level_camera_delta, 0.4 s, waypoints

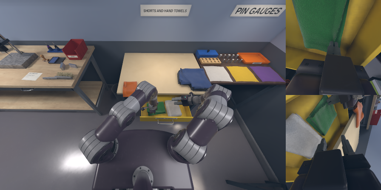R 287 756 437, -76 58 29, -55 -81 19, 51. L 82 874 388, 0 100 9, 5 9 -99, 3. Base. Head 0 56. Camera 1592, 0 83 56, 100 0 0

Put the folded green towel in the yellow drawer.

R500500500 L506504488491495499499 B500500500
